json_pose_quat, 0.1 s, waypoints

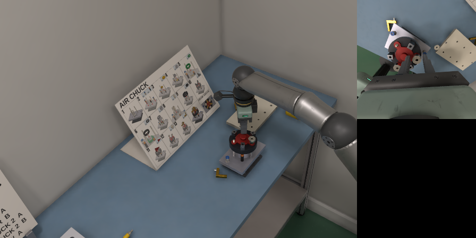R 655 126 152, 0 0 -100, 85 -53 0, 33. Base. Camera -197 790 1256, 64 -31 -70, -51 -85 -9
{"arm": {"position": [0.655, 0.126, 0.152], "rotation": [0.001, 0.875, 0.483, -0.001], "gripper": 0.033}, "base": [0.000, 0.000, 0.000]}

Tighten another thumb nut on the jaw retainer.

{"arm": {"position": [0.654, 0.126, 0.152], "rotation": [0.001, 0.750, 0.661, 0.000], "gripper": 0.034}}
